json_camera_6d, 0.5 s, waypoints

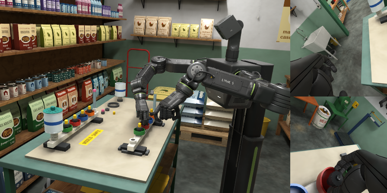R -6 132 1332, -5 95 30, 27 30 -92, 36, tips 12 15 104, 20 64 106, 5 63 105, -8 34 55, -18 33 50. L 77 91 905, -5 96 28, 91 -7 41, 28, tips 13 -11 90, 13 -67 92, 5 -37 62, -9 -34 55, -18 -33 50. Base. Camera 598, 5 -96 -28
{"right": {"position": [-0.006, 0.132, 1.332], "rotation": [0.963, -0.032, 0.269, 0.266, 0.298, -0.917], "gripper": 0.036, "thumb": [0.012, 0.015, 0.104], "index": [0.020, 0.064, 0.106], "middle": [0.005, 0.063, 0.105], "ring": [-0.008, 0.034, 0.055], "little": [-0.018, 0.033, 0.050]}, "left": {"position": [0.077, 0.091, 0.905], "rotation": [-0.411, -0.275, 0.869, 0.910, -0.075, 0.407], "gripper": 0.028, "thumb": [0.013, -0.011, 0.090], "index": [0.013, -0.067, 0.092], "middle": [0.005, -0.037, 0.062], "ring": [-0.009, -0.034, 0.055], "little": [-0.018, -0.033, 0.050]}, "base": [0.000, 0.000, 0.000]}

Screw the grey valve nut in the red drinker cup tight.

{"right": {"position": [-0.004, 0.132, 1.330], "rotation": [0.547, -0.209, 0.811, 0.836, 0.189, -0.515], "gripper": 0.036, "thumb": [0.012, 0.015, 0.104], "index": [0.020, 0.064, 0.106], "middle": [0.005, 0.063, 0.105], "ring": [-0.008, 0.034, 0.055], "little": [-0.017, 0.033, 0.049]}, "left": {"position": [0.078, 0.092, 0.904], "rotation": [-0.403, -0.280, 0.871, 0.914, -0.072, 0.400], "gripper": 0.029, "thumb": [0.013, -0.011, 0.091], "index": [0.013, -0.068, 0.092], "middle": [0.005, -0.037, 0.062], "ring": [-0.009, -0.034, 0.055], "little": [-0.018, -0.033, 0.049]}, "base": [0.000, 0.000, 0.000]}
